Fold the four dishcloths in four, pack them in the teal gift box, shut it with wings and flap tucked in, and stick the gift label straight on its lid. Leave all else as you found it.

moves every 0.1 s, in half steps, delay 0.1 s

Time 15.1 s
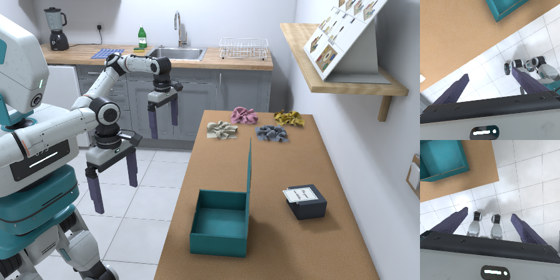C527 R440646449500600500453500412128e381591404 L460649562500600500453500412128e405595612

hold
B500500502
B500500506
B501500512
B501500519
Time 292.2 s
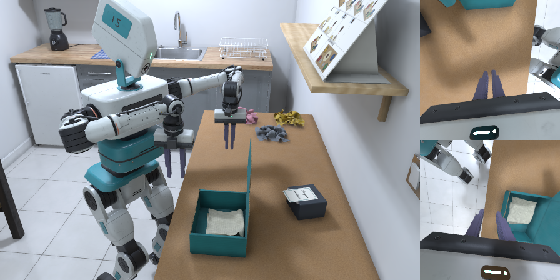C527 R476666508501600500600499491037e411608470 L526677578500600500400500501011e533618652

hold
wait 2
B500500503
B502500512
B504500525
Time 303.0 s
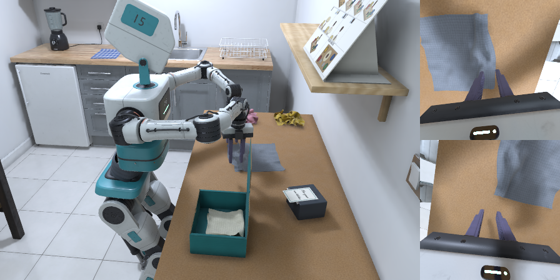C527 R534693578499600500599501513037e503619508 L532698634500600500401500486034e497625698

R510522548501504498500 L491508567502508501500
R509520543 L492508563502508501500
R508518540500502500500 L493508557500508500500
R506514532 L494506544500506500500
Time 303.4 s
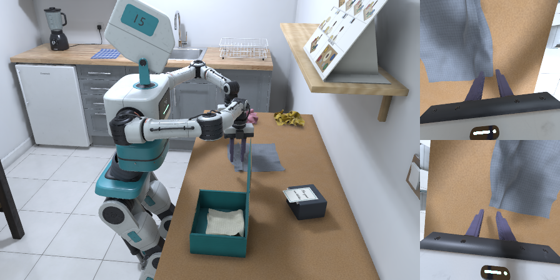C527 R536698588500600500599500511037e506623519 L530699648500600500400500492034e487627708

R504510524501502498500 L497504528
L498502515
hold
R500500500
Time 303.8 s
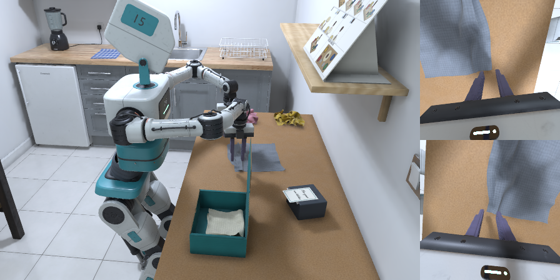C527 R537700592500600500600500509037e506625524 L529700653500600500400500494034e481628711

hold
R500502500500500500496
R494508499500502500500 L503502499
R487518499500506500494 L503502499500502500500
R482526498500508500500e500506493 L501504498
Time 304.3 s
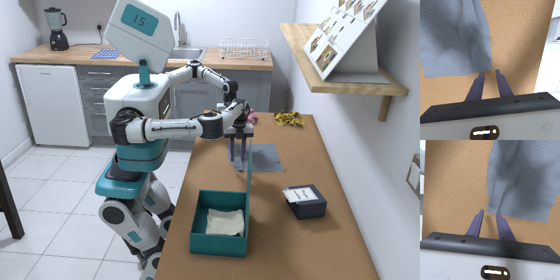C527 R536701592500600500600500509034e506625524 L529700653500600500400500494034e482628711

R480532497500508500500e500506496 L499506497
R483532497500506500500 L498508499500502500500
R487530499500504500500 L498508499
R493528500 L499508497500502500500
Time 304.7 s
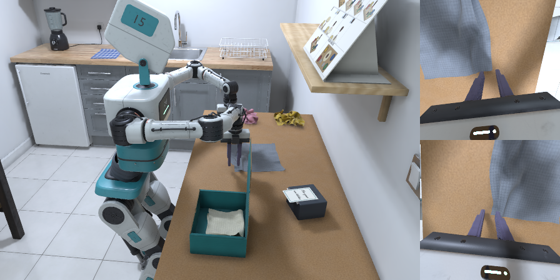C527 R532707592500600500600500503031e506627522 L529702653500600500400500495034e482628711

R497526501500500500497 L499508497500502500497
R500520500 L499508497500502500500
R500516500 L499510497500502500500
R496508500 L502510497e505496496
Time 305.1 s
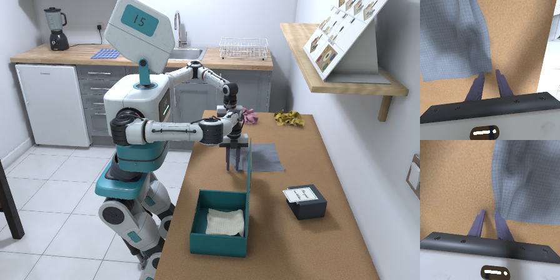C527 R531713592500600500600500502029e506630522 L529703652500600500400500497034e482629711

R491502499 L502508497500502500500
R484504500 L499508497
R478502501 L498510499500502500500
R474502500 L499510497500504500500
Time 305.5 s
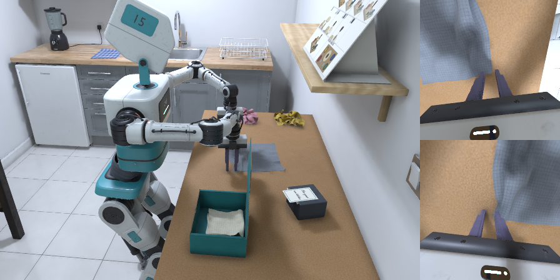C527 R530713592501600500600499502028e506630522 L529705652500600500400500498031e483629710

R477502500 L501508498
R482502498 L501506498
R487502499 L499506497
R494496499 L499506497500502500500
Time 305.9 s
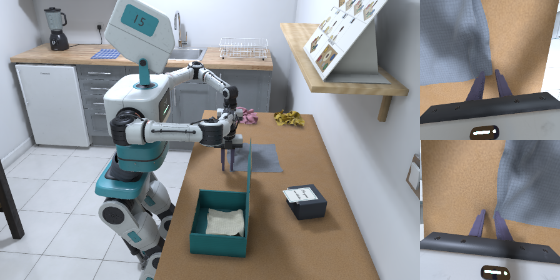C527 R525713592501600500600499502028e506630521 L529707651500600500400500500031e484629710

R501488498 L500506500500502500497
R507482500 L500504500
R506482501
R503490502
